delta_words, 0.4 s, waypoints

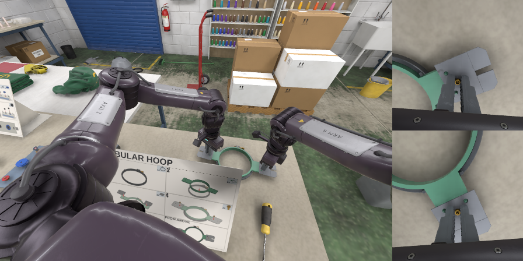R 300 589 348, 0 100 0, 64 0 77, 8. L 60 589 427, 0 100 0, -68 0 73, 8. Base. Head 34 46. Camera 624, 0 72 69, 100 0 0

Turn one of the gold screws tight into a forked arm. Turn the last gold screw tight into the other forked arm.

R down 2 cw 50 close 8 L down 1 away 1 cw 46 close 8 B500500500
